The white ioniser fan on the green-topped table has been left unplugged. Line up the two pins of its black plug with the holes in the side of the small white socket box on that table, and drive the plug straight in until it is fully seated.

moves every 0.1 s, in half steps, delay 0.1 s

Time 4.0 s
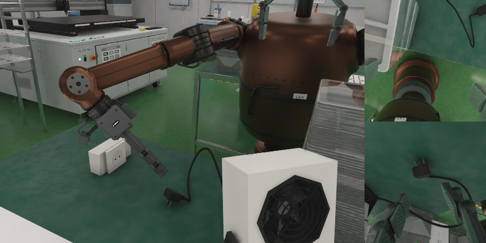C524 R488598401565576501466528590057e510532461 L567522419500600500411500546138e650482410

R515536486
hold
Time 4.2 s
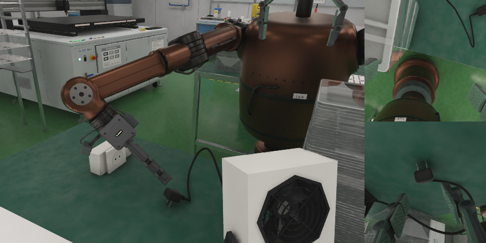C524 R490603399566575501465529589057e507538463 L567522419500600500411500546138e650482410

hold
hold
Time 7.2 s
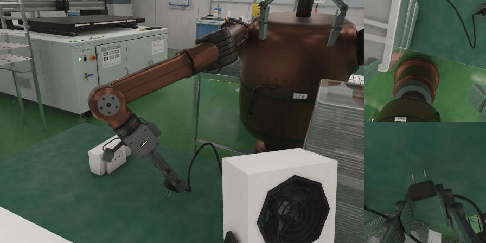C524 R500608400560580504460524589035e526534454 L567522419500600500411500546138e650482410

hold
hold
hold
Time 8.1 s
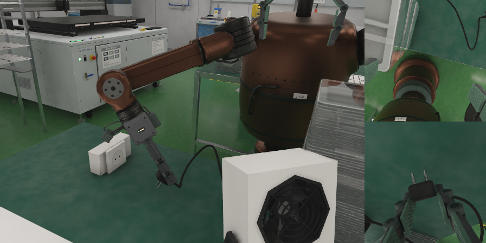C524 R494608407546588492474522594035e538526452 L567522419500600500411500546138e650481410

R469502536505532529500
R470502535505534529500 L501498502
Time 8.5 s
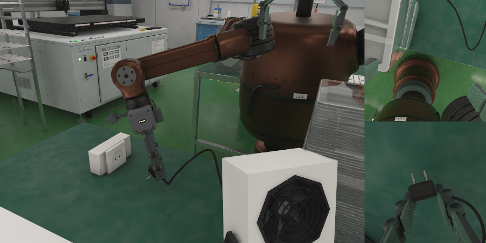C524 R488608413527595486492517598035e551523451 L567522419500600500411500546138e649482410

R473504531511534526500
R471506532512534525500
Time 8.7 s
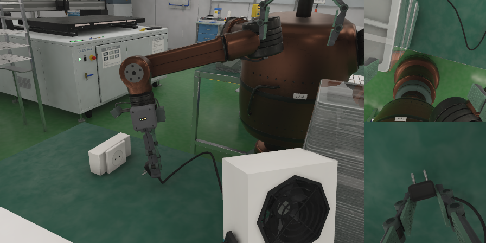C524 R485609416517598487501513599035e557524451 L567522419500600500411500546138e649482410

R471506532514534524500
R471508532516534523500
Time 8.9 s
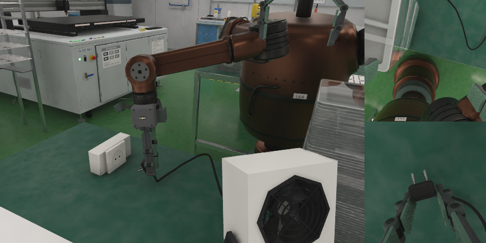C524 R482609419507599489512510599035e561525451 L567522419500600500411500546138e650482410

R471508532516534523500
R468510534517534521500
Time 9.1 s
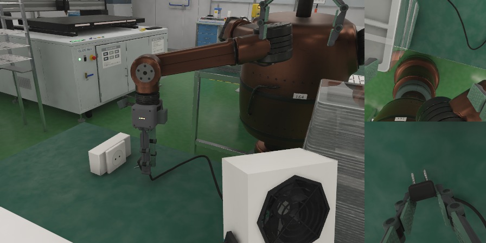C524 R480610422499600493522507597035e564527451 L567522419500600500411500546138e650481410

R465510533517534521500
R464512531516532519500
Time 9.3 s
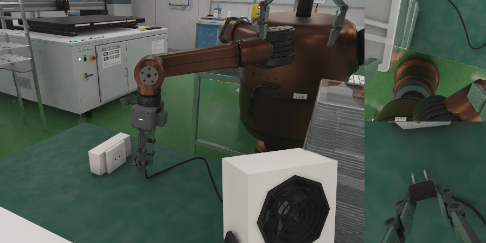C524 R476611425492600499533503594035e567529451 L567522419500600500411500546138e650481410

R465512529513524513500
R465512529509518509500
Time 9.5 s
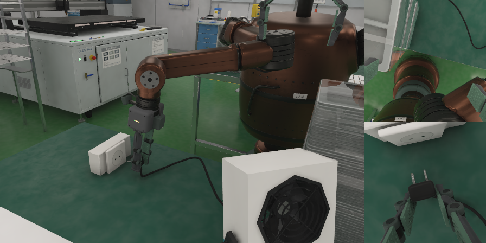C524 R473612428486599505542501591035e567532451 L567522419500600500411500546138e650481410

R462512528e474504497
R466512521504504503500
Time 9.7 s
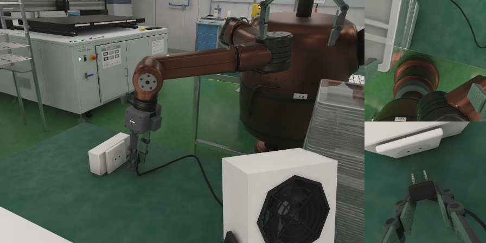C524 R470613430484598508547500589035e565533451 L567522419500600500411500546138e650481410

R478510513
R490508507
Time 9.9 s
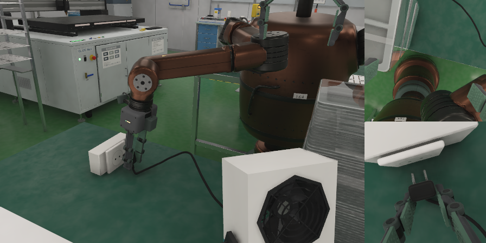C524 R467613432484598509547499588035e563533451 L567522419500600500411500546138e650482410

hold
hold
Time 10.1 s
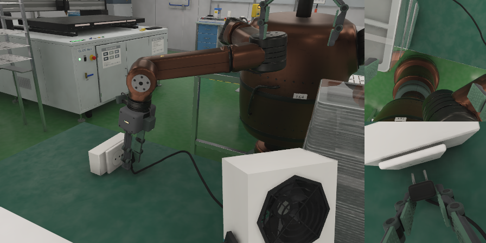C524 R466614432484598509547499588035e562533451 L567522419500600500411500546138e650482410

R493508508498500496500
R488510512496498493500
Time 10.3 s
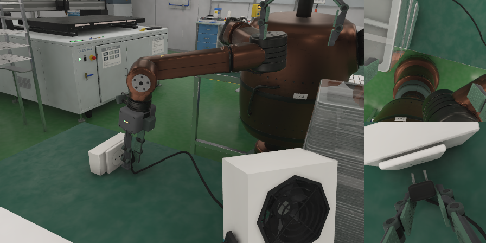C524 R466613432484598509547499588035e562533451 L567522419500600500411500546138e650482410

R487510513
R489508510
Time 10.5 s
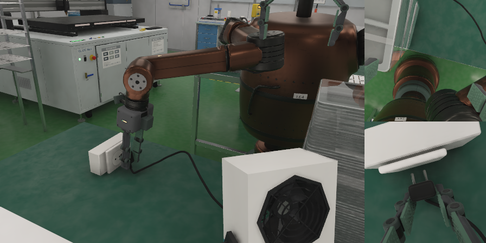C524 R465614433487599508547499588035e560533451 L567522419500600500411500546138e650482410

R491506509
R490506507503500501500
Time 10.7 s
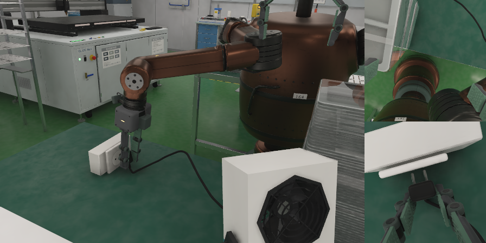C524 R464614434487599507547499588035e558532450 L567522419500600500411500546138e650482410

R488510508
R490512507
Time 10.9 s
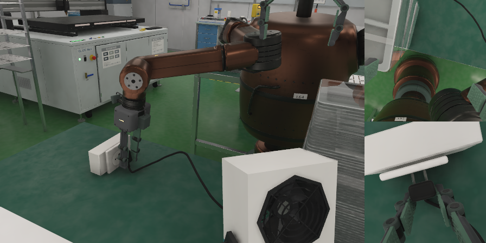C524 R463614434487599508547499588035e558533450 L567522419500600500411500546138e650482410

R490514507
R492512506502500504500
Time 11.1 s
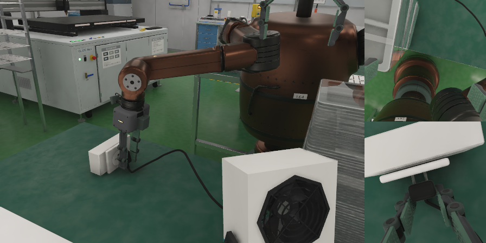C524 R463615434487599508547499588035e557533450 L567522419500600500411500546138e650482410

R495512507
hold
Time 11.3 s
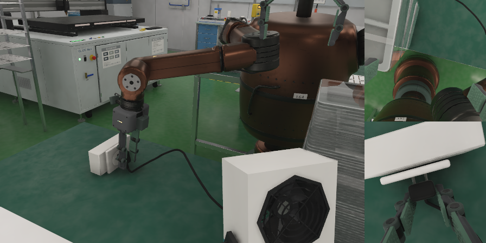C524 R462615434487599508547499588035e556533450 L567522419500600500411500546138e650482410

hold
hold
R494520505509500513500
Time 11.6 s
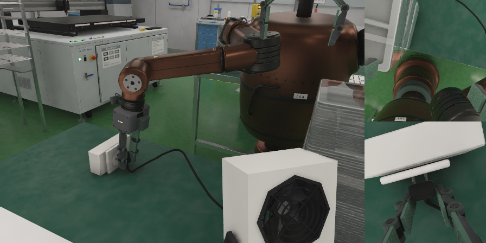C524 R462615434486599508547499588035e557533450 L567522419500600500411500546138e650482410

R492528506514500524500
R491534509518500531500
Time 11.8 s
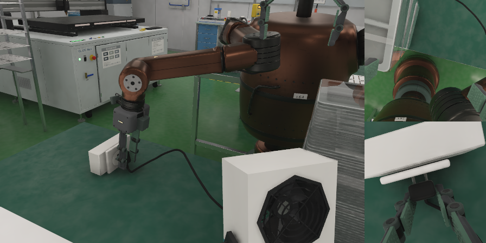C524 R462615434485598510547499588035e558534450 L567522419500600500411500546138e650482410

R486536512515500530500
R479536515512500525500
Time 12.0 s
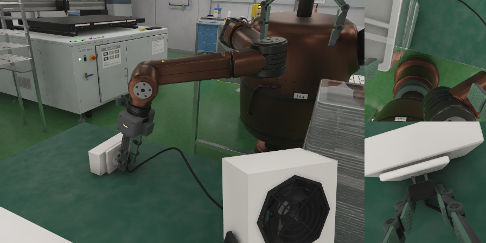C524 R463616434474596515547499588035e563538451 L568522419500600500411500546138e650482410

R473536518512500519500
R468532521508500512500
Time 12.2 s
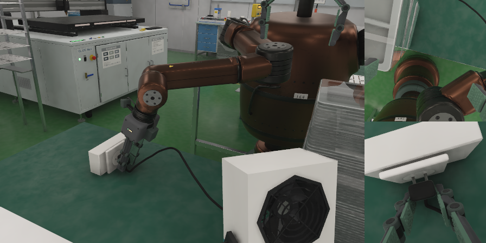C524 R462617435466592519547500588035e567542452 L568522419500600500411500546138e650482410

R468530521506500508500
R462528523
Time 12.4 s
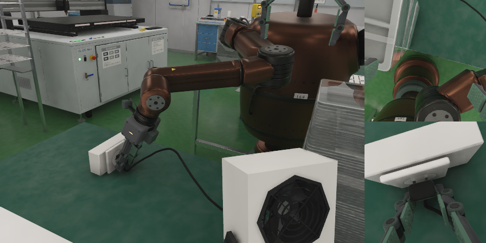C524 R461618435462590521548500588035e568544452 L568522419500600500411500546138e650482410

R457528526504498504500
R452526529
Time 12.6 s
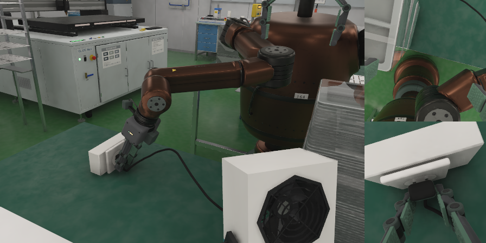C524 R460618435461590522548499588035e568544452 L568522419500600500411500546138e650482410

R453526530
R456522529e474504497
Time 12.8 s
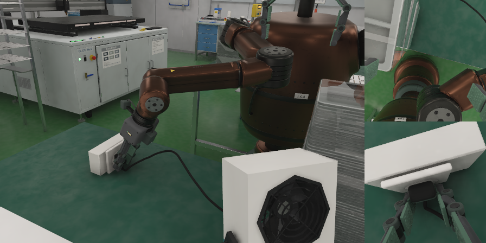C524 R458618436461589523547498588035e567545452 L568522419500600500411500546138e650482410

R459522525502502504500
R473522518502502504500
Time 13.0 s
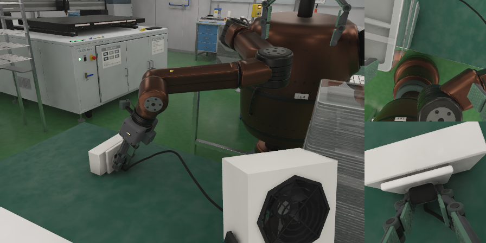C524 R458619437461590521546499589035e566544452 L568522419499600500411499546138e650482410

R487520511501502502500
R500520504
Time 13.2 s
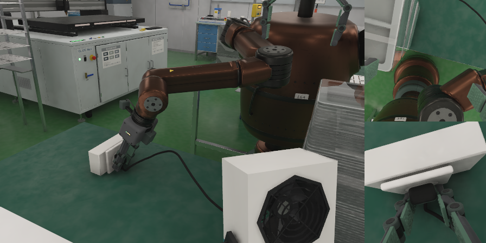C524 R458619437461590521546499589035e566544452 L568522419499600500411499546138e650482410

R511520499500502500500
R513520498
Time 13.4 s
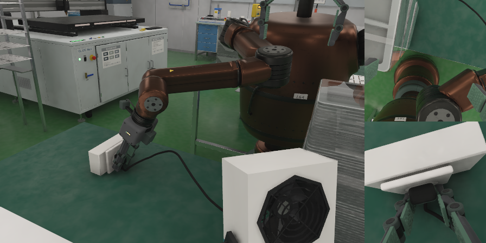C524 R458619437461590521547499589035e567544452 L567522419500600500412500547138e649482410

R513520498
hold
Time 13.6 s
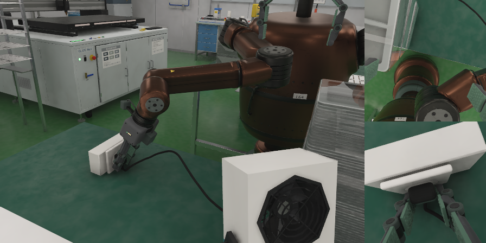C524 R458619436460589522547500588035e568544452 L567522419500600500412500547138e649482410

hold
R512520496
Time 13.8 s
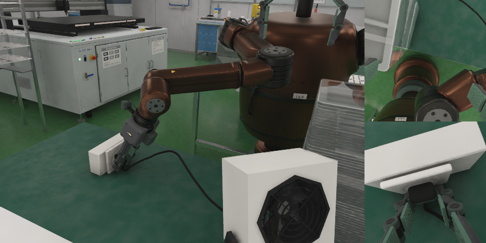C524 R459619436459589522547500588035e568545452 L567522419500600500411500546138e649482410

R512520496
R512518496
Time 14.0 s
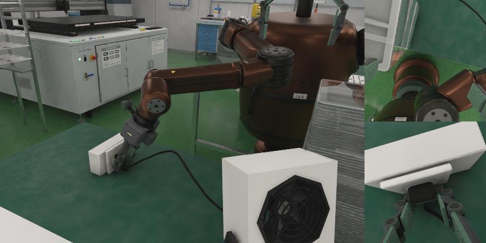C524 R459619436459589522547500588035e568545452 L567522419500600500411500546138e650482410

R506510499499500498500
R502502499499498498522
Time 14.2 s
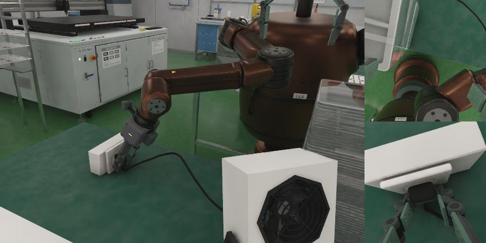C524 R459619436459588522547500588035e569545452 L567522419500600500411500546138e650482410

R502500499500498500500
R496494502
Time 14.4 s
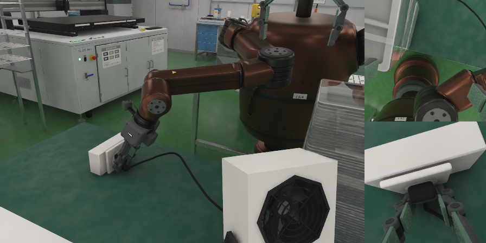C524 R459619436459588522547499589037e569545452 L567522419500600500411500546138e650482410

R499496503
hold
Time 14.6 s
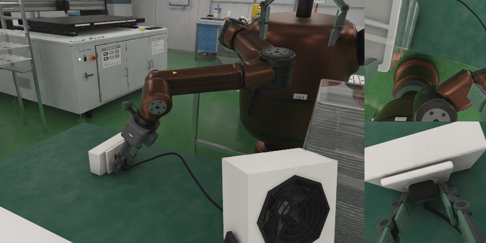C524 R459619436458588522546500589052e569545452 L567522419500600500411500546138e650482410

hold
Re497492499 L502500499
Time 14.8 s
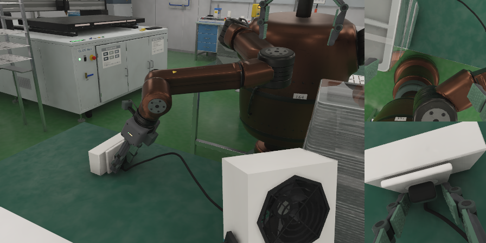C524 R459618436458588522546500589057e569545452 L567522419500600500411500546138e650482410

Re494470496
R498500501e490448494
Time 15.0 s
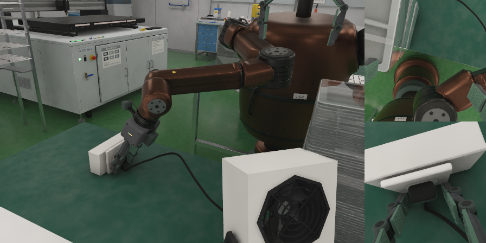C524 R459619436459588522546500589057e569545452 L567522419500600500411500546138e649482410

Re483434493
Re479430495
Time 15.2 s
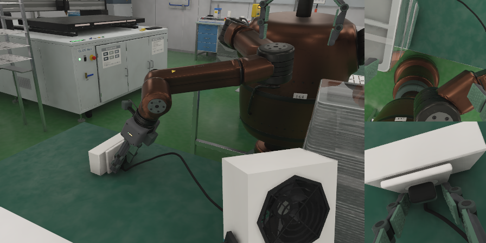C524 R459618436459588522546500589057e568540452 L567522419500600500411500546138e650481410

R502498499e477426498
R503498501e473430500 L499500503
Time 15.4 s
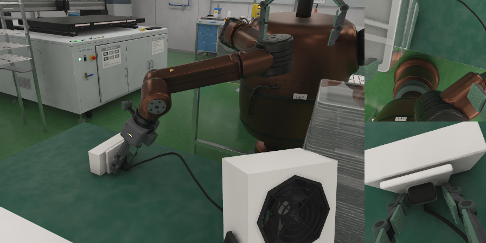C524 R458619436458588522546500589057e566534451 L567522419500600500411500546138e650482410

Re470432502
R505494497e475440504
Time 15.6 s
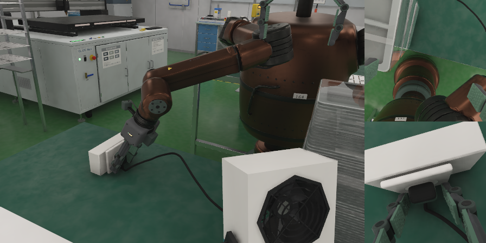C524 R458619436458588522546500589057e564527451 L567522419500600500411500546138e650481410

R513478494 L500500500
R525458488
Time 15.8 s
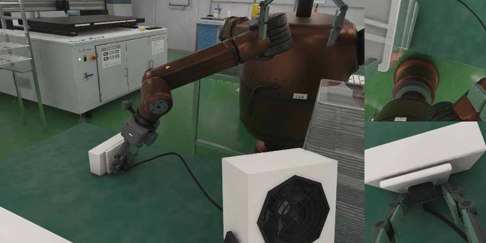C524 R459619436458588522546500589057e562521451 L567522419500600500411500546138e649482410

R537442484
R543434479e541464511
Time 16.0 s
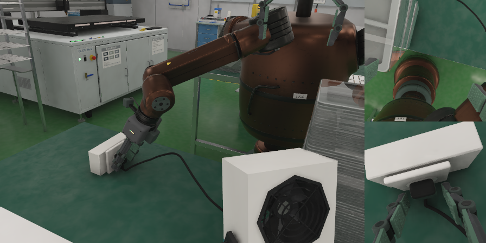C524 R461615435458588522546500589057e563518452 L567522419500600500411500546138e650481410

R545434478e529446514
R543440479e517436516
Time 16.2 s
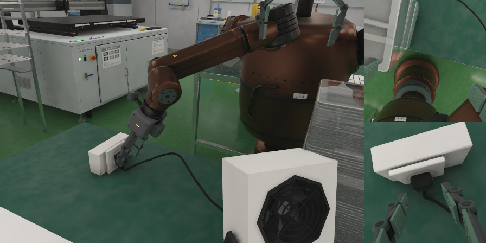C524 R465609433458588522546500589057e567515453 L567522419500600500411500546138e650482410

R538450481e512444516
R529464486e504458512
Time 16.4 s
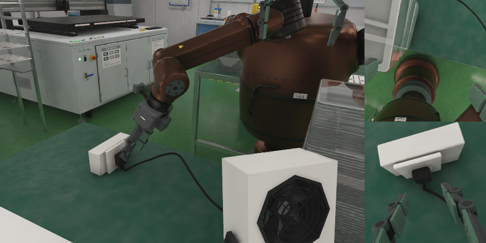C524 R469603431458588522546500589057e570509455 L567522419500600500411500546138e650481410

R516480492
R505492497
